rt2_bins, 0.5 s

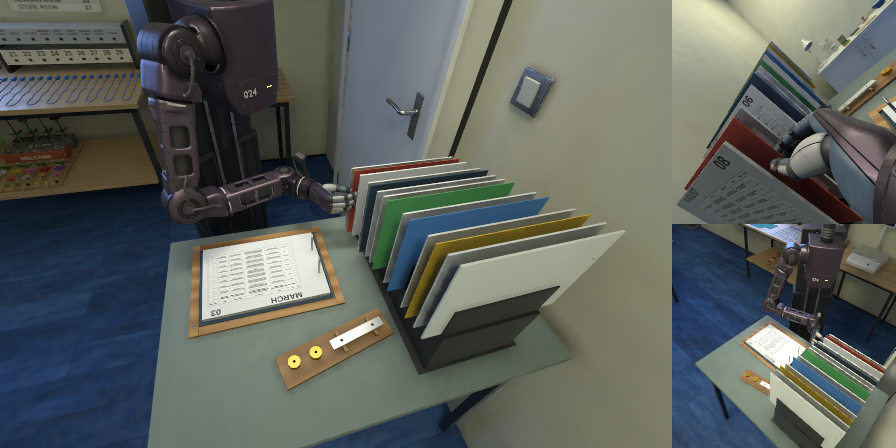R 392 43 157, 70 71 4, 71 -70 -1, 1, tips 12 32 105, 18 47 105, 4 45 106, -11 46 102, -23 46 92. Base. Camera 703 -518 660, -39 61 -70, 81 59 6

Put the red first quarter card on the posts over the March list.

0 119 117 128 128 128 128 253 130 142 121 127 122 126 128 125 126 128 125 127 128 126 127 128 128 128
